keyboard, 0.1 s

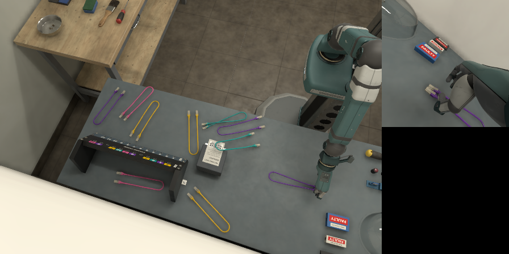R 500 1206 193, 7 100 -3, -31 -1 -95, 21, tips 17 22 107, 17 72 108, 6 43 74. Base. Camera 2090, -5 93 38, 100 5 0

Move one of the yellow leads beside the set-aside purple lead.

> r2 s1
